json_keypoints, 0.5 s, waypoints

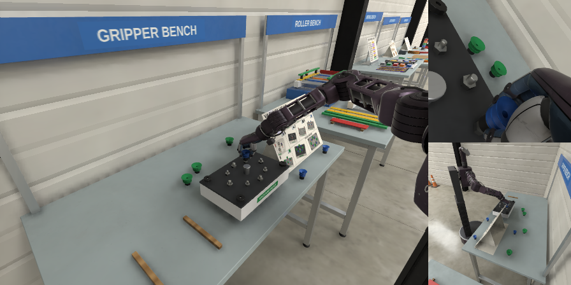R 381 -521 134, 4 -8 -100, 92 -38 7, 12, tips 11 26 104, 20 52 106, 5 49 104, -9 36 47, -19 35 42. Base. Camera 556 276 635, -5 -88 -47, -100 7 -3
{"arm": {"points": [375.8, -511.7, 253.8, 366.4, -515.1, 133.2, 395.6, -527.1, 135.4], "thumb": [11.4, 26.3, 103.9], "index": [20.4, 52.4, 105.7], "middle": [4.8, 48.6, 104.2], "ring": [-8.6, 35.8, 46.7], "little": [-18.8, 35.0, 42.3]}, "base": [0.0, 0.0, 0.000]}

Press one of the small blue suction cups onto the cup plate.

{"arm": {"points": [376.0, -511.6, 250.5, 372.0, -517.2, 130.3, 390.5, -524.8, 131.7], "thumb": [13.2, 35.8, 101.3], "index": [18.3, 42.9, 102.7], "middle": [5.4, 48.2, 104.1], "ring": [-8.7, 36.0, 46.6], "little": [-18.5, 35.0, 42.2]}, "base": [0.2, 0.0, 0.000]}
